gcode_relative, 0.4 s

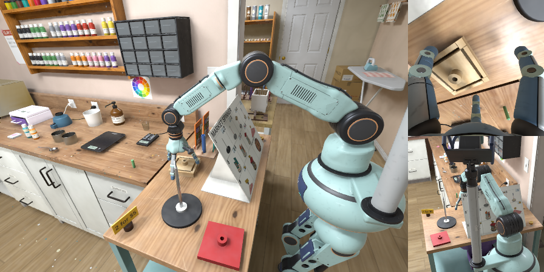R 616 112 59, 0 0 -100, 81 59 0, 142, tips 0 -82 147, 71 41 146, -71 41 147. Base. Camera 239 721 603, 33 -81 -49, -93 -35 -5

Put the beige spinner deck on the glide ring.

G91 G1 X-0.5 Y0.4 Z-9.3 A0.0 B0.1 C0.2 S142.1
